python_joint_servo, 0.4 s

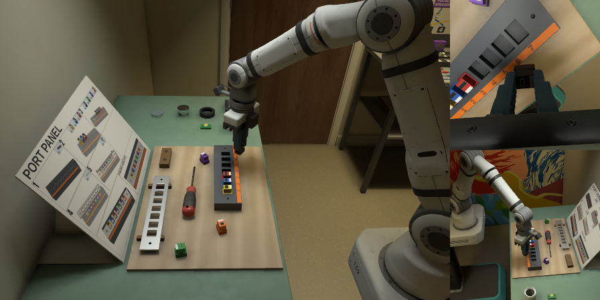R joints 46 28 101 0 52 -6, 426 -384 95, -1 0 -100, -64 -77 1, 20. Torso joints 461. Base. Camera 529 409 674, -6 -80 -60, -100 5 3
arm.servo_j([0.807, 0.481, 1.760, -0.008, 0.908, -0.108])
arm.gripper.move(0.020)
torso.move(0.461)
base.move(0.000, 0.000, 0.000)

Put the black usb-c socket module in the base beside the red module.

arm.servo_j([0.715, 0.472, 1.781, -0.002, 0.900, 0.631])
arm.gripper.move(0.000)
